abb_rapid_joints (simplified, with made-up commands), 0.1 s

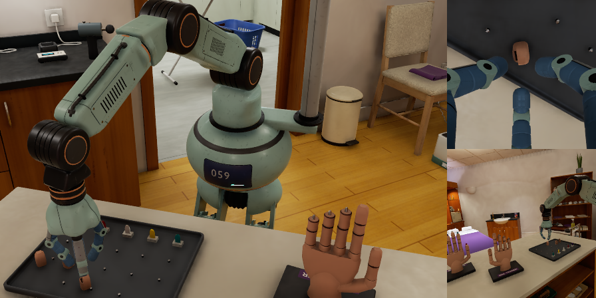R joints 14 48 62 2 63 -111, 611 -153 75, -1 1 -100, -11 99 1, 30, tips 0 -23 147, 20 12 147, -19 11 147. Torso joints 285. Base. Camera 1192 267 684, -85 -21 -48, -25 97 1
MoveAbsJ [13.9,48.4,62.0,2.2,62.9,-111.2], v10, fine, tool0;
g_MoveTo 29.6;
Set_thumb [0.0,-23.1,146.7];
Set_index [19.5,11.8,146.8];
Set_middle [-19.5,11.2,146.6];
Set_torso [285.1];
Set_base [0.0,0.0,0.0];

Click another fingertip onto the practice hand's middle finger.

MoveAbsJ [13.9,48.6,62.3,2.1,62.3,-111.0], v40, fine, tool0;
g_MoveTo 29.8;
Set_thumb [0.0,-23.2,147.0];
Set_index [19.4,11.9,146.9];
Set_middle [-19.7,11.4,146.7];
Set_base [0.0,-0.1,0.0];
